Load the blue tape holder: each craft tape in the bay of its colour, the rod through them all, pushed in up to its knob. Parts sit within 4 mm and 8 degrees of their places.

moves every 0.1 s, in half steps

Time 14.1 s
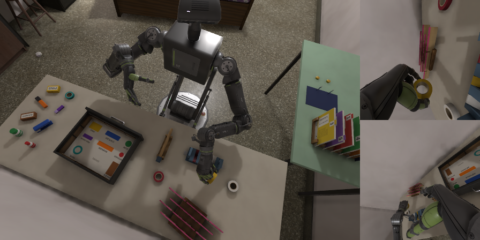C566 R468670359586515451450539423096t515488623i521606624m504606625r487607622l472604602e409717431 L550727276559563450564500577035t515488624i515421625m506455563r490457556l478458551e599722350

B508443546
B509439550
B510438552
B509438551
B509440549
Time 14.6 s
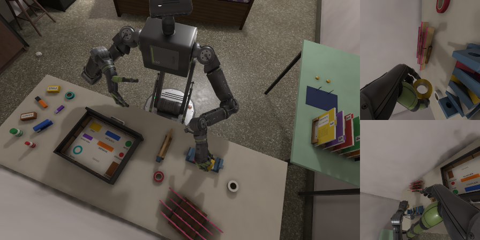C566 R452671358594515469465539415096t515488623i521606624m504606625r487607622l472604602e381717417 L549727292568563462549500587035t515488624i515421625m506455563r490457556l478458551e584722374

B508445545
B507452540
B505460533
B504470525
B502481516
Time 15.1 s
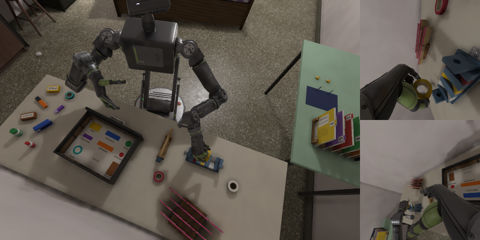C566 R442671356597515481477539411096t515488623i521606624m504606625r487607622l472604602e363717403 L546727303572563471537500593035t515488624i515421625m506455563r490457556l478458551e569722389

B501492507
hold
hold
hold
hold
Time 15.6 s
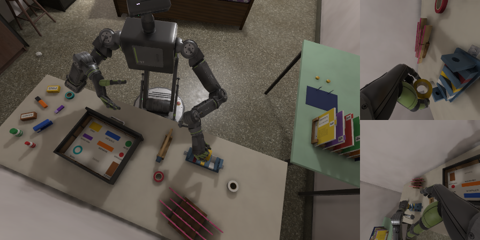C566 R443670355597515482477539411096t515488623i521606624m504606625r487607622l472604602e362717402 L547727303572563472536500593035t515488624i515421625m506455563r490457556l478458551e568722390

hold
hold
hold
hold
L497520504
L493542504
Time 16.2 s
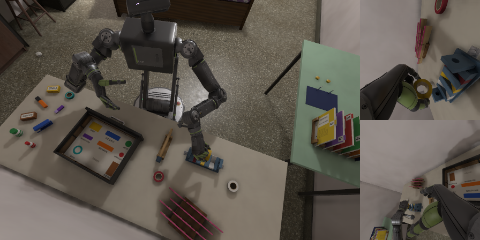C566 R442670355597515482477539411096t515488623i521606624m504606625r487607622l472604602e362717402 L546729303572563472536500593035t515488624i515421625m506455563r490457556l478458551e568723391

L493554504
L496554502
L498546501
L499536503
L499528503
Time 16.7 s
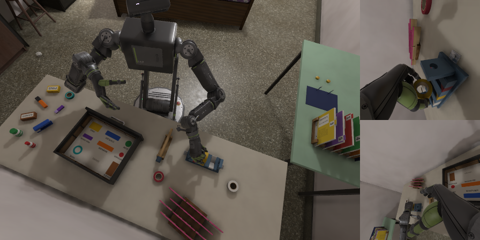C566 R442671355597515482477539411096t515488623i521606624m504606625r487607622l472604602e362717402 L545742303572563472536500593035t515488624i515421625m506455563r490457556l478458551e567728395

L499524503
L498512501
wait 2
Lt500486499i501514498
Lt500495500i500505500
Lt500501500i500499500
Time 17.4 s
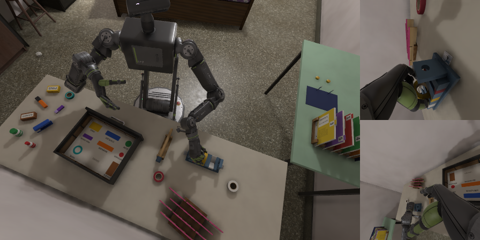C566 R442670355597515482477539411096t515488623i521606624m504606625r487607622l472604602e362717402 L545746303572563472536500593036t515489624i515421626m506455563r490457556l478458551e567729396

Lt500503500i500497500
Lt500505500i500495500
Lt500505500i500493500m500501505r500502504l501502503
Lt500502500i500495500m500502507r500501503l500501503
Lt500499500i500498500m500502507r500502507l500501504
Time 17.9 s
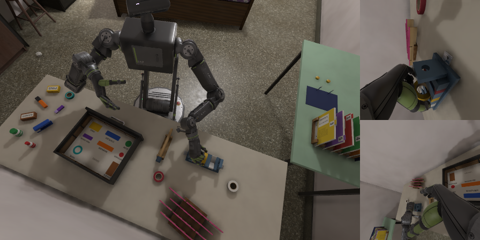C566 R442671355597515482477539411096t515488623i521606624m504606625r487607622l472604602e362717402 L545746303572563472536500593044t515495624i515413626m506457569r490458559l478459554e567729396

Lm500500506r500501504l500501502
Lr500500504l500500502
Lm500499503r500500502l501502503
Lr500500502
Lr500500502l501501503
L501494502t500504500i500496500r500500502
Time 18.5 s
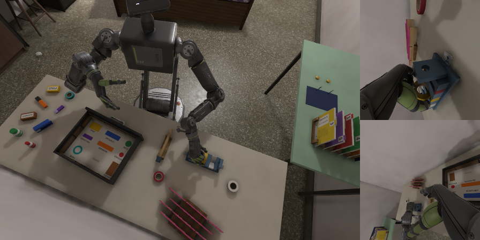C566 R442670355597515482477539411096t515488623i521606624m504606625r487607622l472604602e362717402 L545746303572563472536500593043t515493624i515414626m506456574r490459565l479461558e567729396

L501478502r500501501
L499460503
L499452503
L498448501499498503500
L493448499497494508500
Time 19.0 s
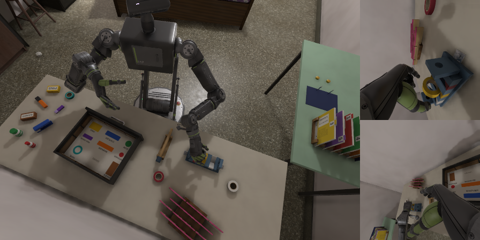C566 R442670355597515482477539411096t515488623i521606624m504606625r487607622l472604602e362717402 L545737304572564472536500593049t515497624i515410626m506456574r490460566l479461559e567726393

L485448497494490514500
L477460494489486522500
L473472491486482525500
L470480490485482528500
L471486492483482529500
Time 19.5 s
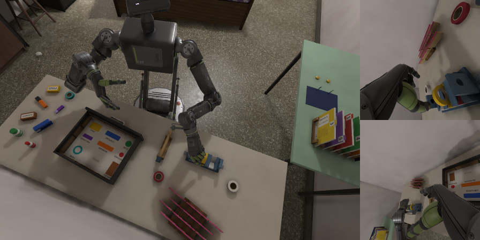C566 R442671355597515482477539411096t515488623i521606624m504606625r487607622l472604602e362717402 L539728301561575474521516596049t515497624i515410626m506456574r490460566l479461559e560727388

L471490492482482527500
L469492491482482527500
L466492490480484528500
L466492490480484528500e470512493
L466492490482484527500
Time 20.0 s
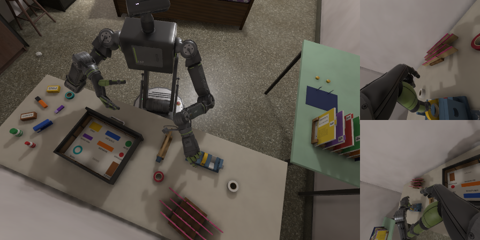C566 R442671355597515482477539411096t515488623i521606624m504606625r487607622l472604602e362717402 L529726298544584470498535594049t515497624i515410626m506456574r490460566l479461559e551731386

L463492489482484527500
L461498489482484527500
L458502488483484529500
L456506489486482530500
L456508489488482529500
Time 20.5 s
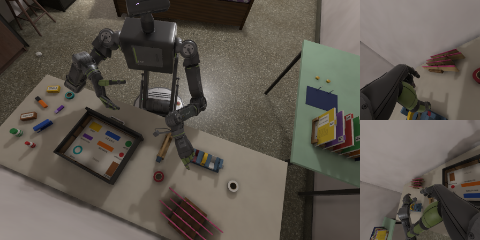C566 R442670355597515482477539411096t515488623i521606624m504606625r487607622l472604602e362717402 L517727294526589462473544585049t515497624i515410626m506456574r490460566l479461559e539735384

L457510486489484530500
L459510485492484533500e457504495
L460512487494484532500e474492489
L463510489496484531500e489484483
L463508489497484533500e495482482
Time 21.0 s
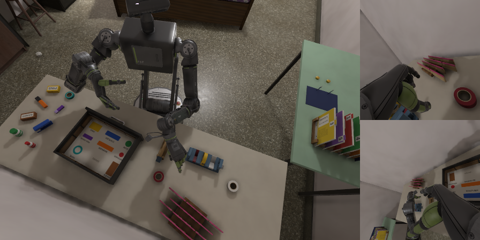C566 R442671355597515482477539411096t515488623i521606624m504606625r487607622l472604602e362717402 L505731290505591458447538576049t515497624i515410626m506456574r490460566l479461559e530735382

L466508490498484535500e496482484
L469508491497484533500e499482485
L470508490497484533500e492488488
L472508489497482533500e490488489
L471508492497482533500e487492493
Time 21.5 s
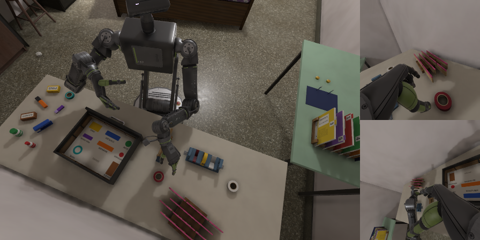C566 R442671355597515482477539411096t515488623i521606624m504606625r487607622l472604602e362717402 L495734287484588455426520565049t515497624i515410626m506456574r490460566l479461559e528731378

L472508494494482532500e493494495
L472512494493482530500e488500499
L478518493493484526500e482508505
L482526496494486523500
L490532498496492513500
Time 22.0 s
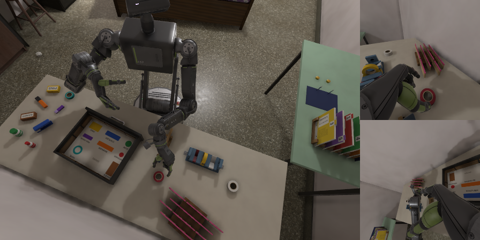C566 R442671355597515482477539411096t515488623i521606624m504606625r487607622l472604602e362717402 L488738285469579447414501551049t515497624i515410626m506456574r490460566l479461559e524732379

L496532502498498505500
L501520502
hold
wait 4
L504498503
hold
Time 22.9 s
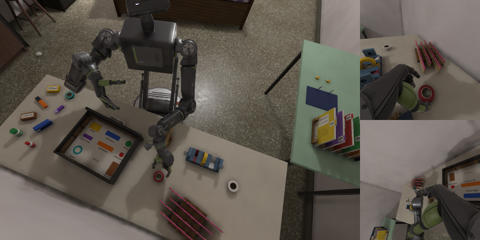C566 R442671355597515482477539411096t515488623i521606624m504606625r487607622l472604602e362717402 L487743285468578446414500551049t515497624i515410626m506456574r490460566l479461559e524734380

L503498501
hold
hold
L498512496
L495526491
L495530489
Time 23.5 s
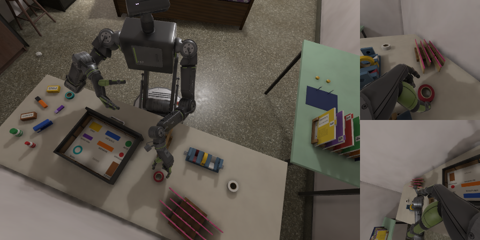C566 R442671355597515482477539411096t515488623i521606624m504606625r487607622l472604602e362717402 L487746283468578446414500551049t515497624i515410626m506456574r490460566l479461559e523734381

L495528489
L495526491
L494524492t500495500i500504500
L495520491
L496518493t500495500i500504500
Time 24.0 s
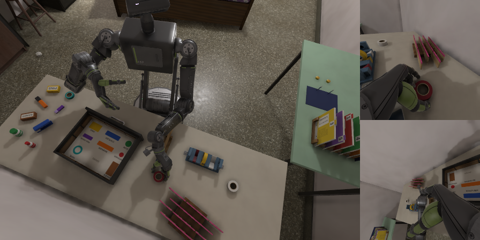C566 R442671355597515482477539411096t515488623i521606624m504606625r487607622l472604602e362717402 L485753281468578446414500551045t515494624i515412626m506456574r490460566l479461559e521735381

Lt500496500i500504500
Lt500496500i500504500
L501498502t500496500i500504500
Lt500496500i500504500
Li500505500
Li500503500
Lt501491499i501509499m500500498r500499498l500499498
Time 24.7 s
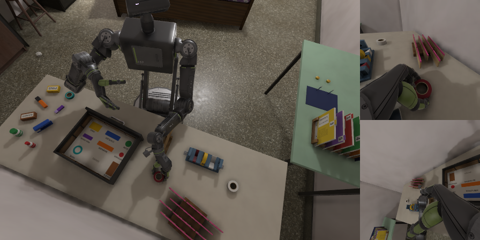C566 R442671355597515482477539411096t515488623i521606624m504606625r487607622l472604602e362717402 L484755280468578446414500551035t515488624i515419626m506456574r490460565l479461559e520735381

Lt501484498i501515498m500500497r500500497l500500497
L501494502t501483498i501517498m500500497r500500497l501500497
L501478502t501481497i502519497m500500497r500500497l501500498
L503458501m500500497r500500497l501499498e505486488
L504442503m500500497r500500497l500500498e505480484
L504434503501500497500m500500497r500500497l500500498e503476483
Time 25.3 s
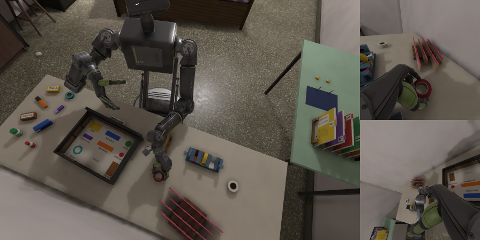C566 R442670355597515482477539411096t515488623i521606624m504606625r487607622l472604602e362717402 L485747280468578446414500551034t515487624i515420625m506456569r490460561l479460555e521732379

L510434506503508487500
L519438511504514478500t501482498m500500497r500499497l500499498
L523456515506516472500
L523472515507518470500m500500497l500499498
L526484516506520468500
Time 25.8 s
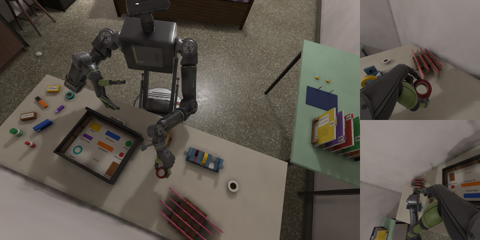C566 R442671355597515482477539411096t515488623i521606624m504606625r487607622l472604602e362717402 L489735282477584452420512559034t515487624i515420625m506456565r490459557l479460552e525727375

L526488516505518466500m500499498r499499499l500499499
L527490518505518466500
L530488519503518467500
L531488520503516467500r500498499
L531488520503516467500e541490502
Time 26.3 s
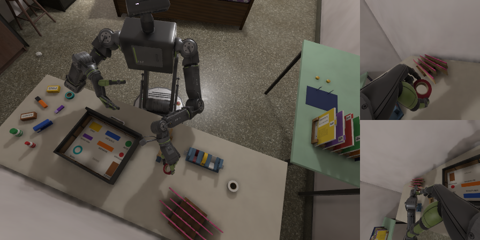C566 R442671355597515482477539411096t515488623i521606624m504606625r487607622l472604602e362717402 L498732287500591458442534574034t515487624i515420625m506455563r490458556l478458551e535726376

L531488522503516467500e544488502
L534488523503516467500
L536486522506516468500
L539488523509518469500
L540486525511518468500
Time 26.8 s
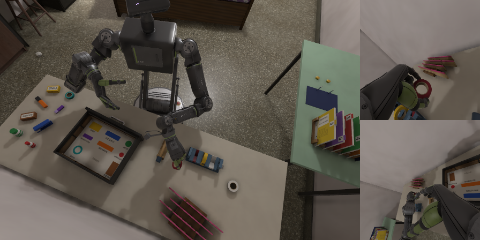C566 R442670355597515482477539411096t515488623i521606624m504606625r487607622l472604602e362717402 L508729293522589461467545583034t515487624i515420625m506455563r490457556l478458551e547723377

L538486526513516469500
L537486524514516470500
L536488522517516471500
L535490520519516470500
L533490521520516472500
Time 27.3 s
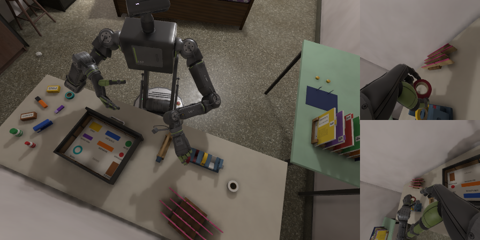C566 R442670355597515482477539411096t515488623i521606624m504606625r487607622l472604602e362717402 L518726299540586467491539591034t515487624i515420625m506455563r490457556l478458551e557718379

L531492520520516472500
L530494519520518472500t502481497e530474505
L527496518518518473500e530474507
L527498518518518473500
L525500519517518471500
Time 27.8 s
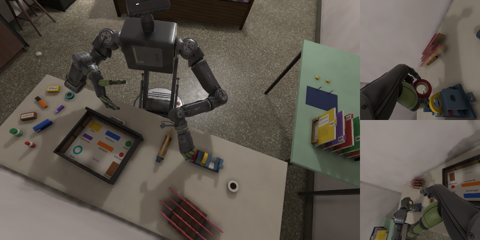C566 R442670355597515482477539411096t515488623i521606624m504606625r487607622l472604602e362717402 L528725304559577474517520597034t515487624i515420625m506455563r490457556l478458551e565711381

L524502517515518472500
L522506516514516475500
L521510514512514476500
L515508512509512482500
L509508509505508488500
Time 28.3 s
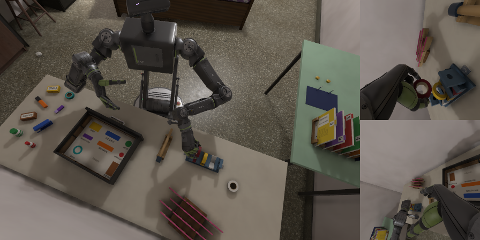C566 R442670355597515482477539411096t515488623i521606624m504606625r487607622l472604602e362717402 L534727308571565473534502594034t515487624i515420625m506455563r490457556l478458551e571709384

L504504504502504495500
L501500502501502497500
hold
hold
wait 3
L497498504
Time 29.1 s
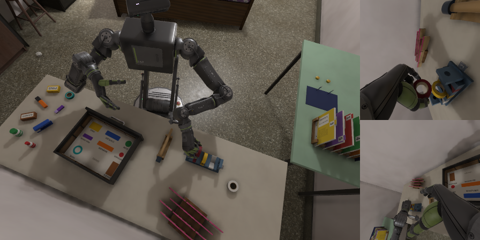C566 R442670355597515482477539411096t515488623i521606624m504606625r487607622l472604602e362717402 L535727308573563472536500593034t515487624i515420625m506455563r490457556l478458551e571709384

hold
hold
hold
L498518501
L496540500
L496554500
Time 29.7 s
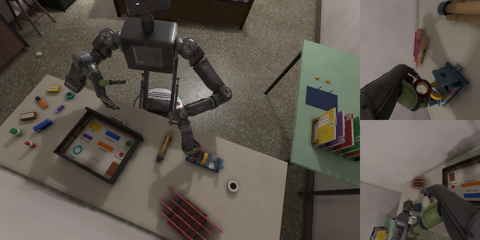C566 R442670355597515482477539411096t515488623i521606624m504606625r487607622l472604602e362717402 L534732308573563472536500593034t515487624i515420625m506455563r490457556l478458551e571711385

L496554502
L499546503
L499534503
L499526503
L498522501
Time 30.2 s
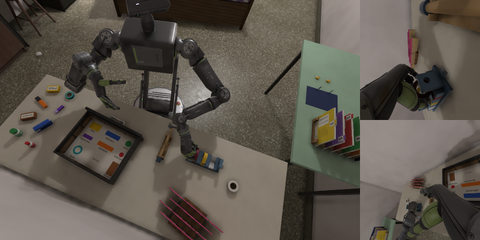C566 R442670355597515482477539411096t515488623i521606624m504606625r487607622l472604602e362717402 L534744308573563472536500593034t515487624i515420625m506455563r490457556l478458551e570715387

L501512502
hold
L501498502
hold
Lt502486498i501514498
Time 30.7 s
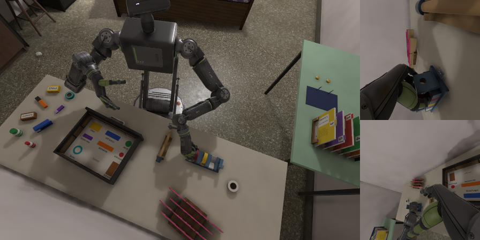C566 R442670355597515482477539411096t515488623i521606624m504606625r487607622l472604602e362717402 L534746308573563472536500593034t515487624i515420625m506455563r490457556l478458551e570716388

Lt500495500i500505500
Lt500501500i500499500
L498496501t500503500i500497500
Lt500504500i500495500
Lt500505500i500495500m500501505r500502504l500500503
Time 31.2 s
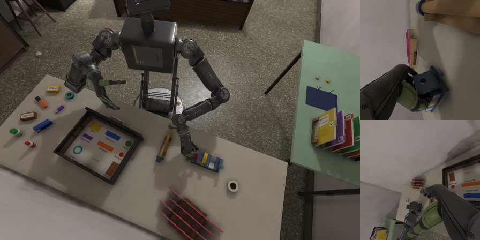C566 R442671355597515482477539411096t515488623i521606624m504606625r487607622l472604602e362717402 L534746308573563472536500593039t515490624i515417625m506455563r490457556l478458551e570716387

L501498502t500503500i500497500m500501506l500501503
Lm500500506r500502507l501502506
Lm500500506r500501504l500501503
Lm500500505r500500504l500500503
Lm500500504r500500502l500500502
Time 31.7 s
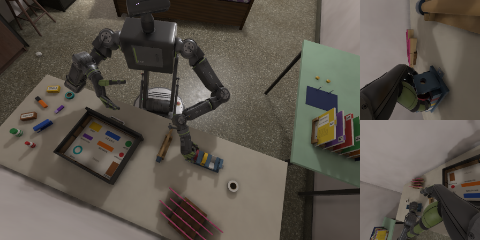C566 R442670355597515482477539411096t515488623i521606624m504606625r487607622l472604602e362717402 L534746308573563472536500593043t515493624i515414625m506456572r490459563l478460557e570716387

Lm500500502r500500502
Lr500500502
L499494503t500503500i500496500l501500501
L499478503r500501501
L501462502l500501501e504480491
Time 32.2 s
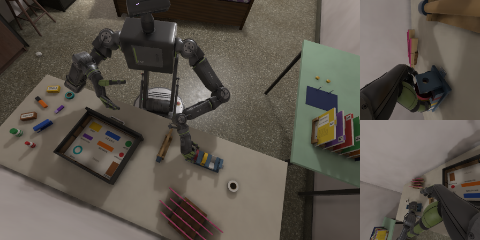C566 R442671355597515482477539411096t515488623i521606624m504606625r487607622l472604602e362717402 L534743308573563472536500593047t515496624i515410625m506456574r490460566l479460559e570716387

L501452502l500501501
L500448500499498503500
L507448496496494509500
L514450493494490514500
L523458488490486521500
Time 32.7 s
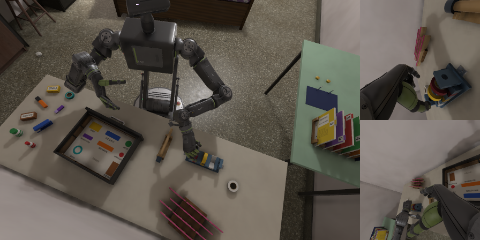C566 R442670355597515482477539411096t515488623i521606624m504606625r487607622l472604602e362717402 L536730307569568474531506595048t515496624i515410625m506456574r490460566l479461560e571710385

L528470484487484527500
L530480485485482528500
L532482484483482529500
L531482482483484529500
L533484481482484527500
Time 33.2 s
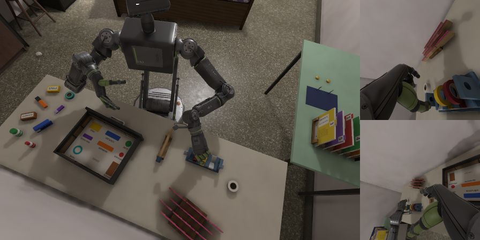C566 R442670355597515482477539411096t515488623i521606624m504606625r487607622l472604602e362717402 L544726301553581473511525596048t515496624i515410625m506456574r490460566l479461560e575710389

L534486483482484527500
L536488482480486528500
L537490481480486528500
L539492480482484527500e513498516
L540494477482484527500
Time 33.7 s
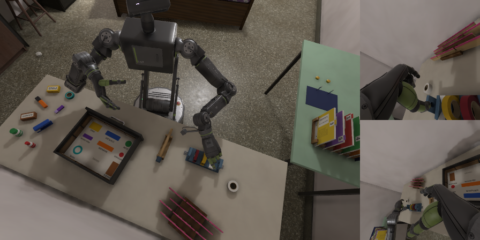C566 R443670355597515482477539411096t515488623i521606624m504606625r487607622l472604602e362717402 L552724296537587466490540591048t515496624i515410625m506456574r490460566l479461560e578711393

L542498476483484529500
L544502476484486531500
L545500475486486530500
L545500475489484530500
L544502476491484531500
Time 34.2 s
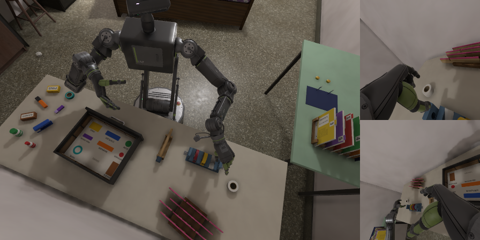C566 R443671355597515482477539411096t515488623i521606624m504606625r487607622l472604602e362717402 L565725287515590458462544581048t515496624i515410625m506456574r490460566l479461560e580712396

L542502476492486533500
L540502477494486532500
L540502477496484531500
L538502478496484531500
L535508480495484534500
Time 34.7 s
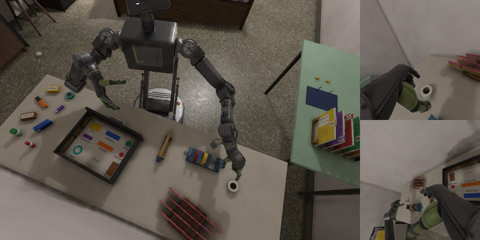C566 R443670355597515482477539411096t515488623i521606624m504606625r487607622l472604602e362717402 L576727280493589455439532572048t515496624i515410625m506456574r490460566l479461560e577713393

L534512483496484531500
L534518483496484531500
L532524484494484532500e490502489
L530532485494482532500e491502491
L529536486493482530500e486508489
